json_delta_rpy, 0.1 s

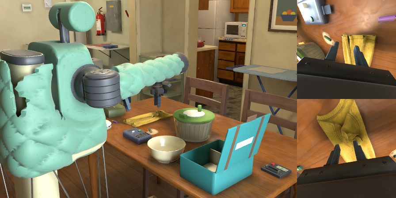R 840 312 87, 0 0 -100, -29 -96 0, 38. L 605 327 104, -3 -51 -86, 33 80 -49, 43. Base. Camera -498 -1191 720, 62 74 -28, 76 -64 -1

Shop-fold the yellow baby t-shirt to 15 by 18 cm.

{"right": {"position": {"x": 0.0, "y": -0.1, "z": -3.4}, "rotation": {"roll": 0.0, "pitch": 0.0, "yaw": 3.1}, "grip": 0.31}, "left": {"position": {"x": -0.3, "y": 5.1, "z": -0.3}, "rotation": {"roll": 0.9, "pitch": -1.4, "yaw": -2.8}, "grip": 0.36}}
